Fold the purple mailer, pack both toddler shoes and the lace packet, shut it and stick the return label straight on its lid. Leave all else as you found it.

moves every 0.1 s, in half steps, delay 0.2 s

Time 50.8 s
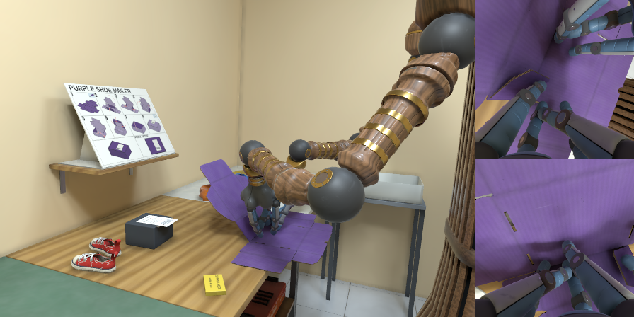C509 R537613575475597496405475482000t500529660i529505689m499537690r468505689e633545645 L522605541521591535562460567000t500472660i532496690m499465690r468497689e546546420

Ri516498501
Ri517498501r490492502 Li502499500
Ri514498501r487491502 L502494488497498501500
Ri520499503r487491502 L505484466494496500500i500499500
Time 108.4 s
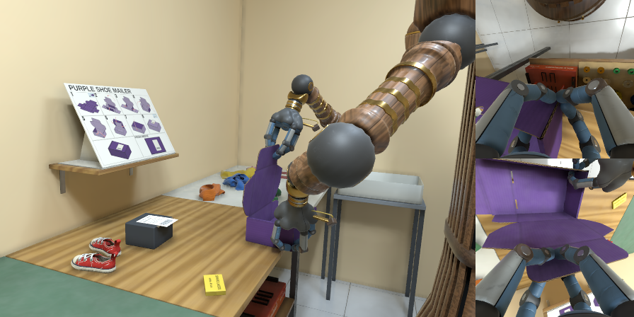C509 R530549576465591479415459467003t500489677i510500678m499511678r490501678e623528656 L543616524502592538533536412020t500516668i512503667m509476671r481508668e540523396

Rt504522484 L501498498510500495500
Rt504522484 L501496498512500496500
Rt504522484i470511477 L503496499510500495500
Rt504522484 L503496499510500495500
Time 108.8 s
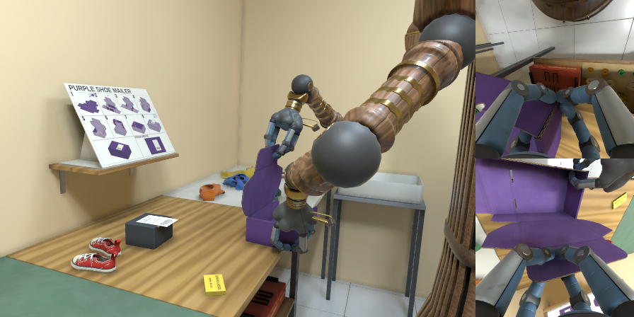C509 R530549576465591479415459467003t500489677i510500678m499511678r490501678e623528656 L543616524505590543534539414019t500516668i513503667m508477671r481508668e542522394

Rt504522484i471511478 L501496498510500497500
Rt504522484
Rt504522484m500457461
Rt504522485
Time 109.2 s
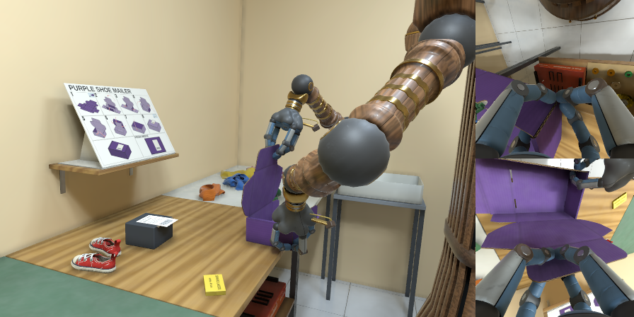C509 R530549575465591479415459467003t500489677i510500678m499511678r490501678e623528656 L543615523507587549535544417019t500516668i512503666m508477671r482507668e544521390

Rt504522485
Rt504522484
Rt504522484
Rt504522484
Rt504522484
Rt504522484
Rt504522484
Rt504522484 L502500501495500502500
Rt504522484 L504500501483500507500
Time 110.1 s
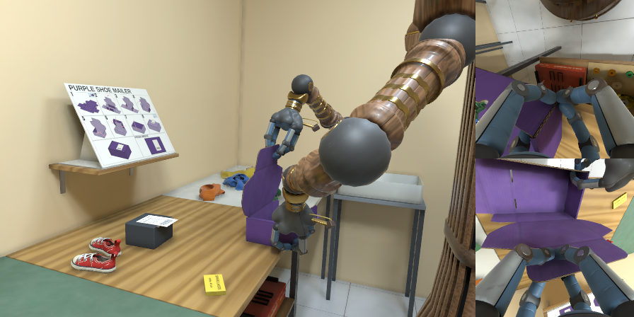C509 R530549575465591479415459467003t500489677i510500678m499511678r490501678e623528656 L543615523507587549535544417019t500516668i511503666m508477671r483507667e544521390

Rt504522484 L506498502475500512500
Rt504522484i472511479 L503498503472500514500
Rt504522484 L503498503471498516500m494516491
Rt504522484 L503498503471500516500
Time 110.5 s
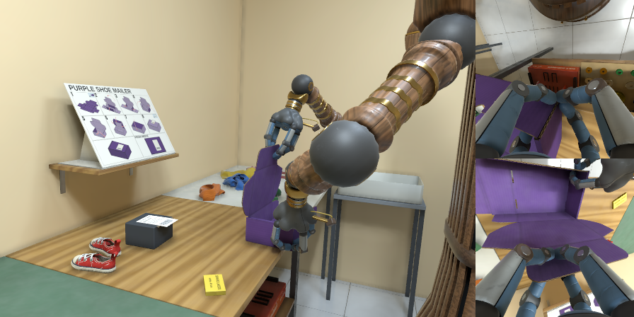C509 R530549575465591479415459467003t500489677i510500678m499511678r490501678e623528656 L543615523503592538532536412018t500516668i511503666m506478670r483508668e540522396

Rt504522484 L503498503470500515500
Rt504522484i471511478 L503500503470500515500
Rt504522485 L504502501471500516500
Rt504522485 L504502501470498515500
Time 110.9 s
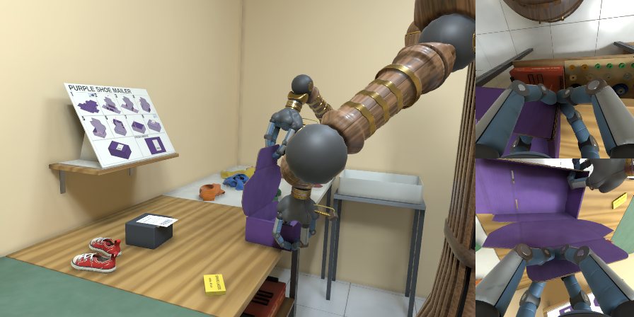C509 R530549575465591479415459467003t500489677i510500678m499511678r490501678e623528656 L542615523492598517529519406017t500516668i511503666m506480669r483507668e531525411

Rt504522485 L504502499469498517500m494514492
Rt504522485r538498469 L504504499469500517500
Rt504522485 L503502499475500512500r513492491
Rt504522484
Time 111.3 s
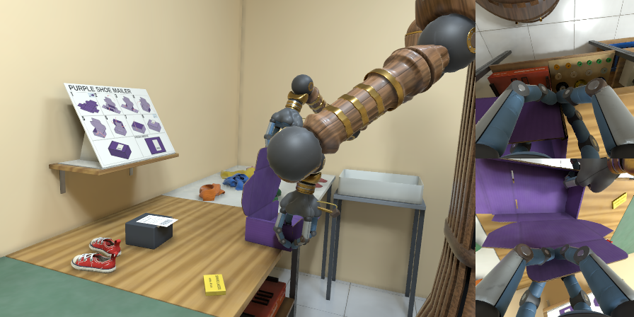C509 R530549575465591479415459467003t500489677i510500678m499511678r490501678e623528656 L543615523481598496529502404016t500516668i510503665m505480669r482508670e525527428

Rt504522484i470511477 L503502497495500502500m496512494
Rt504522484 L501502496
Rt504522485i471511478
Rt504522485
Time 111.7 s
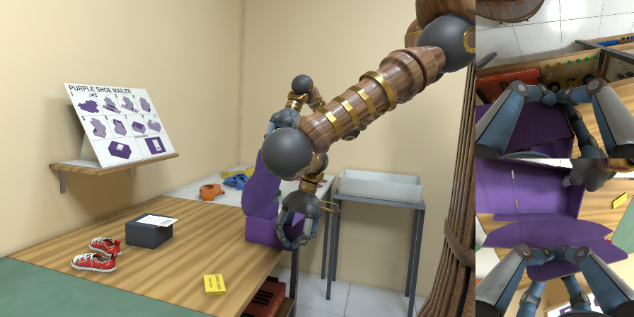C509 R530549576465591479415459467003t500489677i510500678m499511678r490501678e623528656 L543615523476596486529493404015t500516668i510503665m503481668r481508670e523529437

Rt504522485 Lt500504502i501497501m497507498r508492494
Rt504522485i470511478 L501500496503500497500t500509505i508497505m497499502r501492499
Rt504522485 L501500496508500494500t500514507i515497508m497492505r493493502
Rt504522484i470511477 L501498496510500495500t500501501i501498501m496506498r508494495
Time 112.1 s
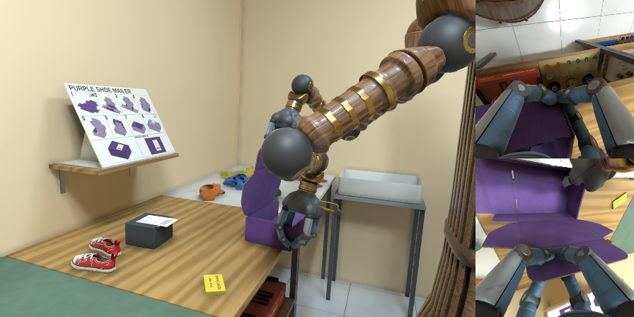C509 R530549576465591479415459467003t500488677i510500678m499511678r490501678e623528656 L543615523477597487528494404020t500519670i512502666m504480669r480506671e524528436

Rt504522484i471511478 L501498498513500494500t500490494i487500492m497516491r517496489
Rt504522484i472511479 L501498498517500493500t500487492i483500489m498518489r518497488e507488454
Rt504522484i473511480 L499498496520500492500t500487494i484500491m497521488r521496489
Rt504522484 L499498496520500490500t500493499m496520489r519494490
